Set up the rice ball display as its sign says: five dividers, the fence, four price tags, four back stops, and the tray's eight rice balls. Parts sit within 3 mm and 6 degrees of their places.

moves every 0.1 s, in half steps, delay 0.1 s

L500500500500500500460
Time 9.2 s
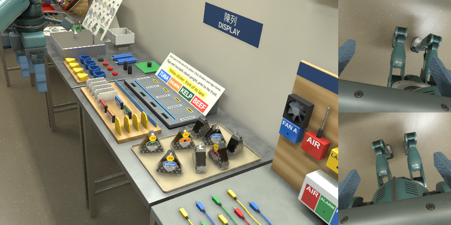C530 R424593439500600499548499412110e411562370 L389613501500600500547501412110e319578518

R504504489 L500500500500500500460
R513508472 L500500500500500500460
R524516447e531514446 L500500500500500500460
R533522427 L500500500500500500460
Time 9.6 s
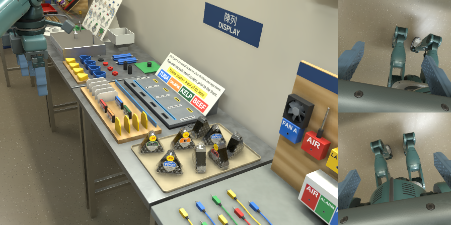C530 R427595434500600499548499412110e414564364 L389613501500600500547500412077e319578518

R539528412 L502500499500500500460
R540528406 L500500500500500500460
R540528406e535540413 L500500500500500500460
R541528408e530544416 L500500500500500500466
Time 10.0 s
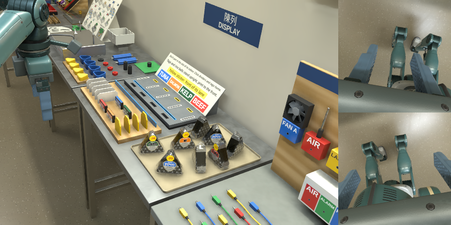C530 R435601414500600500548500412110e422570345 L389613501500600500547500412041e319578518

R543530406e520546420
R541528405e512546423
R540528406e509550426
R540528406e516562431
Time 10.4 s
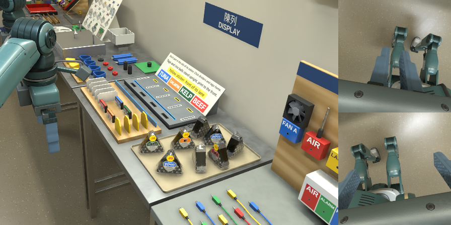C530 R444607394500600500548500412110e425581327 L389613501500600500547500412016e319578518

R538528410e518566439
R537526419e503552446
R530520435e487530459
R519514454e483514473
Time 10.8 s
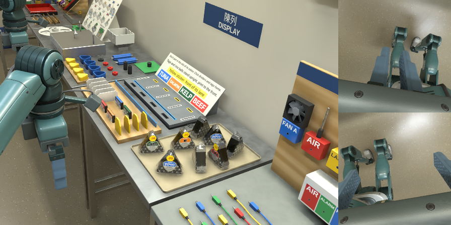C530 R451612377500600500548500412110e426592316 L389613501500600500547500412016e319578518

R510508474e489506486
hold
hold
hold
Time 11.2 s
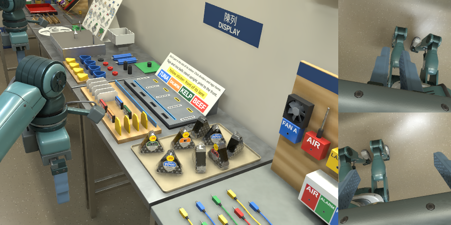C530 R453613374500600500548500412110e424593314 L389613501500600500547500412016e319578518

hold
R500498500 L500498500
R500490500e501490502 L500492500e500490500
R500478500e501476502 L500478500e500478500
R500464500e501464502 L500464500e500464500
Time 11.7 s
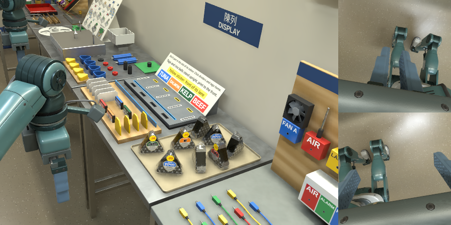C530 R453612374500600499548500412110e424590314 L389611501500600500547500412016e319575518

R500454500e500456503 L500454500e502456499
R500446500e501450504 L500446500e502452496
R500448500e500452503 L500448500e500454497
R500456500e501456502 L500454500e500456500
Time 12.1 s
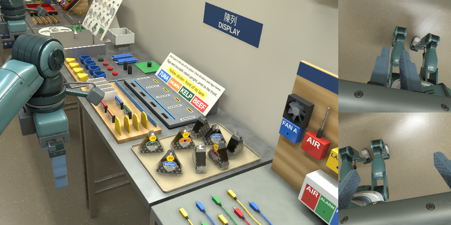C530 R453601374500600499548500412110e424581314 L389601501500600500547500412016e319566517

R500460500e500458500 L500460500e500458500
R500462500e500458500 L500462500e500460500
R500458500e500458500 L500460500e500460500
R500458500e501458502 L500458500e500458500
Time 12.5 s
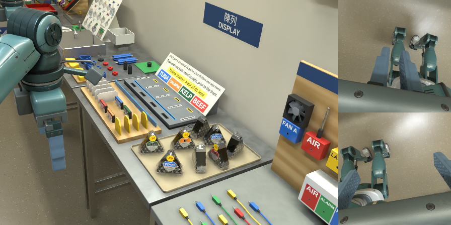C530 R453592374500600499548500412110e424572314 L389592501500600500547500412016e319557517

R500460500e500458500 L500460500e500458500
R500460500e500458500 L500460500e500458500
R500464500e502460499 L500464500e500460503
R500474500e502468496 L500474500e499466506
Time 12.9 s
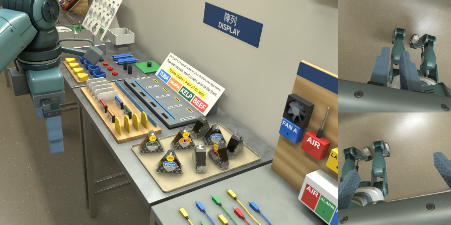C530 R453583374500600499548500412110e424563314 L389583501500600500547500412016e319548517

hold
L500498500
hold
hold
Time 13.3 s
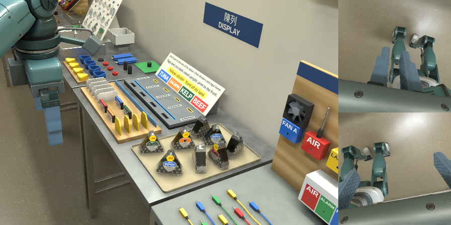C530 R453582374500600500548500412110e424561314 L389581501500600500547500412016e319546518

hold
hold
B504503498
B511508494
B520514489
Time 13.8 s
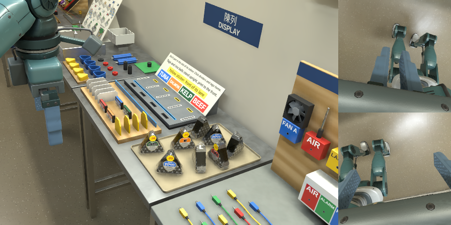C530 R453581374500600500548500412110e424561315 L390581501500600501547500412016e321546520

B528520484
B536525481
B541529478
B546531475
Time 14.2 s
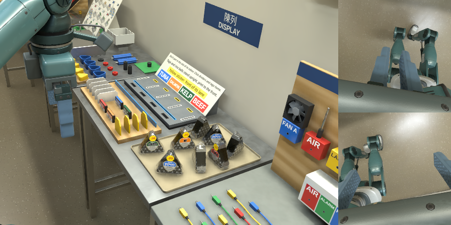C530 R458581383500600500543500410110e427561326 L401581513500600500542500409016e335546537

B549533473
B551535472
B551536472
B550535473
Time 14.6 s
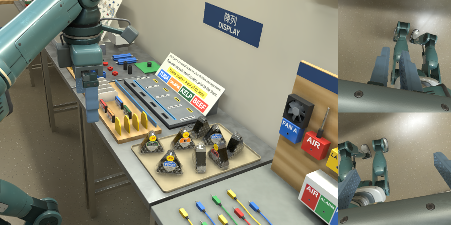C530 R468581396500600500536500407110e432561343 L422581530500600500535500406016e358546560

B548533474
B544530476
B538526479
B532522482
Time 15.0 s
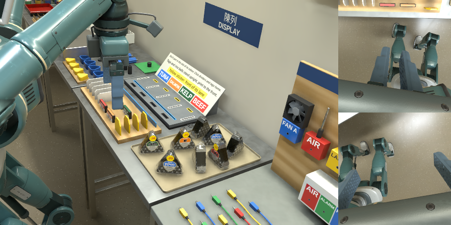C530 R478581409500600499529500404110e438561357 L442581546500600500528500404016e379546579

B525517486
B517512491
B508506496
hold
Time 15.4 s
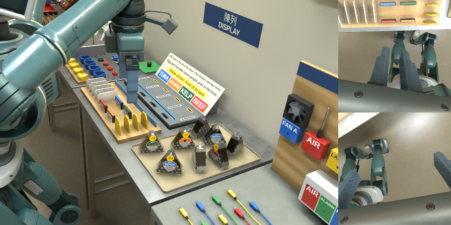C530 R484581414500600499525499403110e441561362 L453581553500600500524500403016e389546586

hold
hold
hold
hold
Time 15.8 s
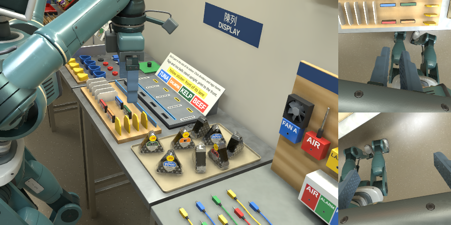C530 R483581414500600500525500403110e441561362 L452581552500600500524500403016e388546586

hold
hold
hold
L499500506500498500500
L497500513502496499500
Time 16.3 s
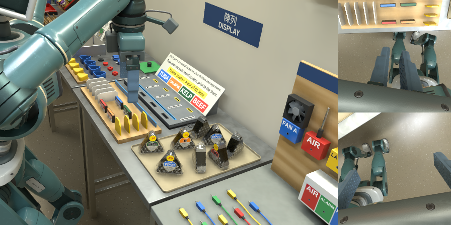C530 R483581414500600500525500403110e441561362 L452581553500600500525500403016e388546586

L495500522503494497500e483500501
L491500530505492496500e476498499
L489500537505490496500e470500501
L485500545505488496500e467502504
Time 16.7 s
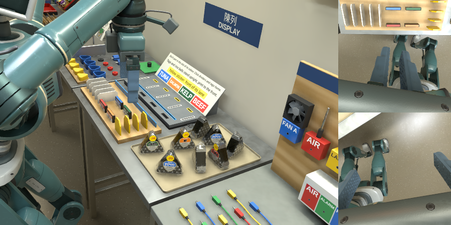C530 R483581414500600500525500403110e441561362 L451581559502600503530502405016e384546586

L482500554506484495500e463504505
L477502560507482497500e457508504
L473504565506482495500e454510504
L468508569506482495500e450514505
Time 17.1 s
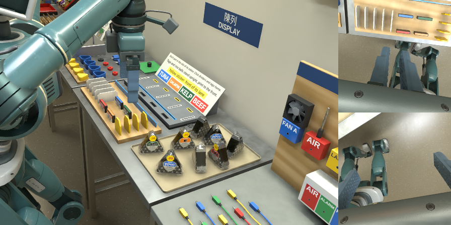C530 R483581414500600500525500403110e441561362 L446581571505600508542505409016e375548588

L463512571506480495500e445518506
L457516574505480496500e445524506
L454520573502480496500e445528506
L453528572500480497500e447532507
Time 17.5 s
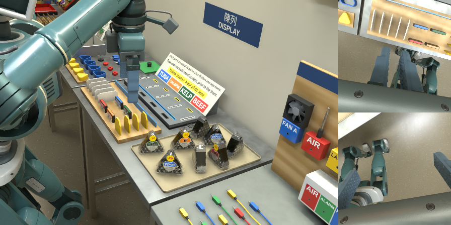C530 R483581414500600500525500403110e441561362 L438585587507599511555505417016e363553589

L450534569500480497500e448536509
L449542564499482498500e451542509
L451548557497486500500e454546509
L455556552496488501500e459548510
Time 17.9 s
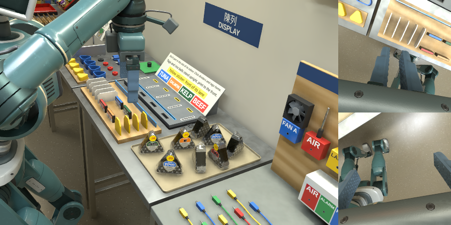C530 R483581414500600500525500403110e441561362 L427594600508599510565503424016e352562591

L458562544496490501500e463552512
L465566536493492501500e469556512
L471568528493496501500e474558513
L478570520494498502500e483558514
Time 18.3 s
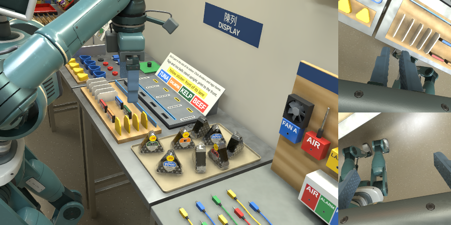C530 R483581414500600500525500403110e441561362 L420607609507600505570499428016e345574594

L484570513493502503500e490558516
L492570506494504505500e498554517
L498566501495506504500e501548514
L505564496495508504500e504548515
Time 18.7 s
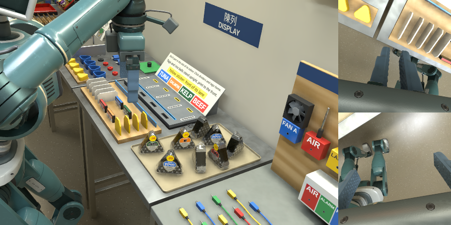C530 R483581414500600500525500403110e441561362 L418622610505600501568497427016e343586597

L509558492497510503500e510548515
L512554490497512503500e514542514
L514548489497512503500e516536513
L516542487500512503500e514530511
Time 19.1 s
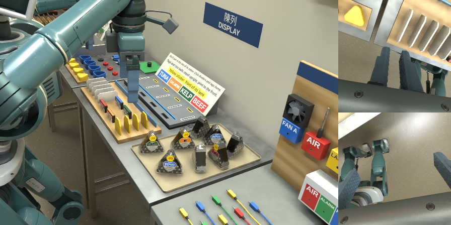C530 R483581414500600500525500403110e441561362 L420634609503600498562496421016e346595600

L516536487501512502500e516526510
L514532486501512502500e516526510
L516528487501512502500e513522510
L514524489501510502500e516516510
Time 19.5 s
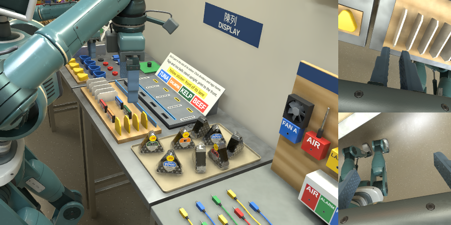C530 R483581414500600499525500403110e441561362 L424641606502600498554498416016e349600602

L512520490501508502500e512510508
L511514491501508502500e511508507
L508512494501506502500e508506507
Re502502499 L505508496501504502500e507508502
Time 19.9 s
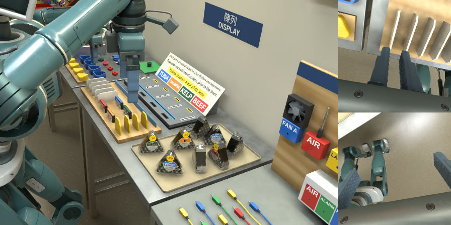C530 R483581414500600499525500403110e441561363 L426645604500600499550499413016e352602603

L503504497501504502500
L503502497
hold
hold
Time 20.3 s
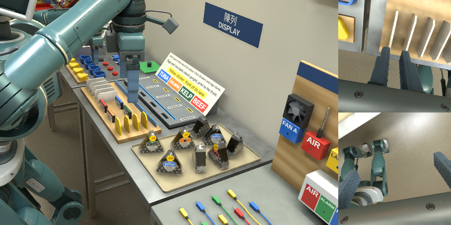C530 R483581414500600499525500403110e441561362 L426645604499600500548500412016e353603604

hold
L500516503
L499534506502498499500
L498558507
L498572507500498500500
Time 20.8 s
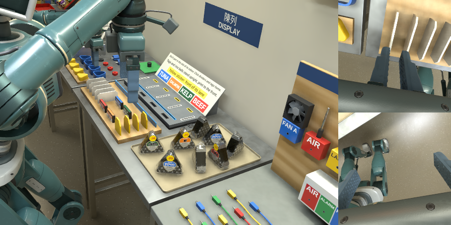C530 R483581414500600500525500403110e441561362 L426650604500600501549501413016e352602603

L497570505500498500500
L500560503
L500548500
L500540500
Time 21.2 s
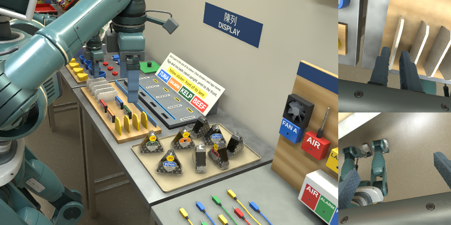C530 R483581414500600500525500403110e441561362 L426664605500600500550501413016e352602603

L500534500
L500528500
L500514500
hold
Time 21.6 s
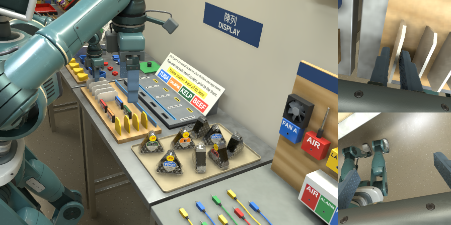C530 R483581414500600500525500403110e441561362 L426671605500600501550501413016e353601604

hold
L500500500500500500484
L500500500
hold
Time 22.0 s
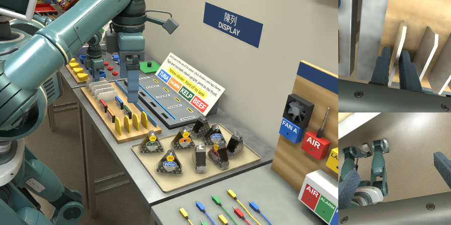C530 R483581414500600500525500403110e441561362 L426671605500600501550501413005e353601604

hold
hold
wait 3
L500480500
L505458503e497506500
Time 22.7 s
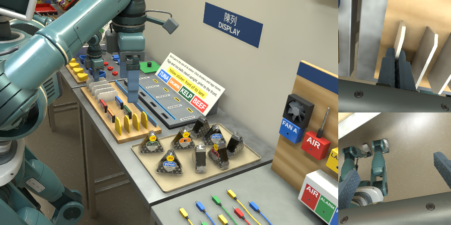C530 R483581414500600500525500403110e441561362 L426671605500600500550500413003e353601604

L528446519
L557446536
L584458550
L602476559
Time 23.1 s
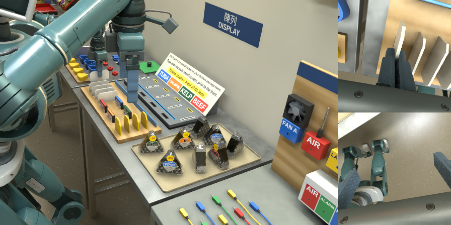C530 R483581414500600499525500403110e441561363 L434660610500600500550500413003e362602607

L610492566e613496522
L611502567e618492513
Re499496498 L611510567e621492503
L607516565
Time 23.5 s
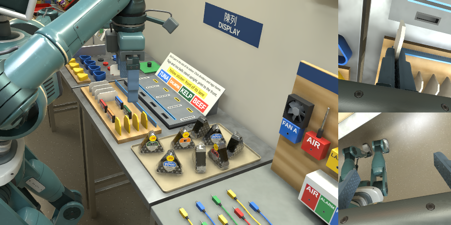C530 R483581414500600500525500403110e441561362 L457658624499600499550500413003e387601610

L597520560
L580528551
L553528534
L529526520
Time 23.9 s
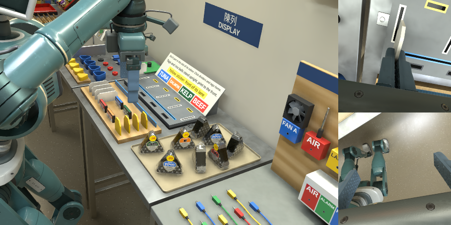C530 R483581414500600500525500403110e441561362 L476663635500600499550499413003e409603605

L512516511
hold
hold
hold
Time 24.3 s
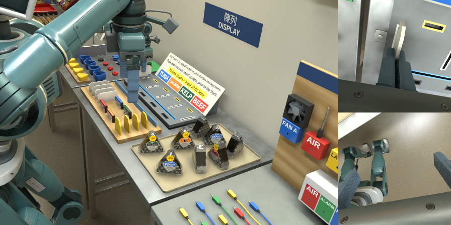C530 R483581414500600500525500403110e441561362 L479665637500600500550500413003e411604605

L502504499
L502506499
L502512499
L502516499
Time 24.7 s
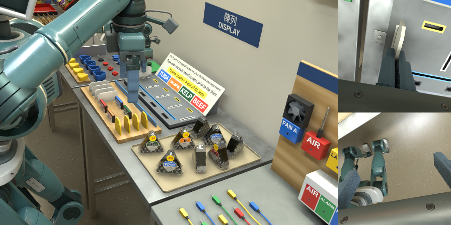C530 R483581414500600500525500403110e441561362 L479667636500600500550500413003e412605604

L502520499
L500524500
L500530503
L500536500
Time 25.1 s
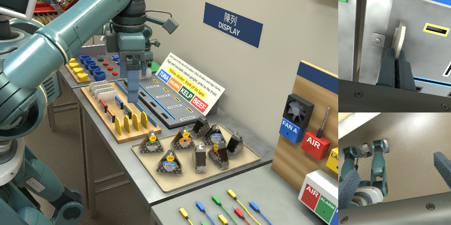C530 R483581414500600500525500403110e441561362 L479670636500600500550500413003e412606604

L500538500
L500534500
L498516501
L498496501
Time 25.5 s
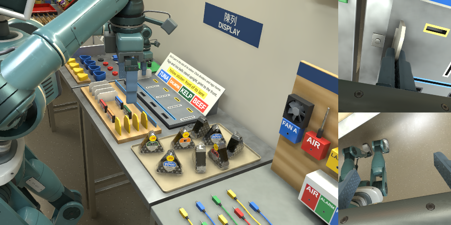C530 R483581413500600500525500403110e441561362 L479670636501600500550500413003e412607604

L500492500
hold
hold
hold
L500500500500500500500
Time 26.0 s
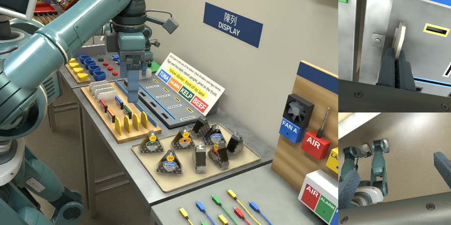C530 R483581414500600499525500403110e441561362 L479670636501600500550500413003e411607604

hold
hold
hold
L500500500500500500513
hold
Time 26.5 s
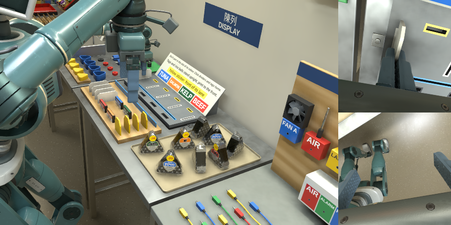C530 R483581414500600499525500403110e441561362 L479670636501600500550500413003e412607604

hold
hold
L500498500
L499480498
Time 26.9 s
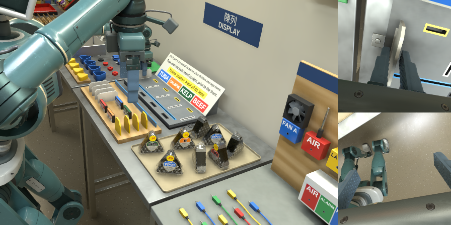C530 R483581414500600500525500403110e441561362 L479670636501600500550500413016e412606604

L497456500498500501500
L486444489
L467450472
L441464452
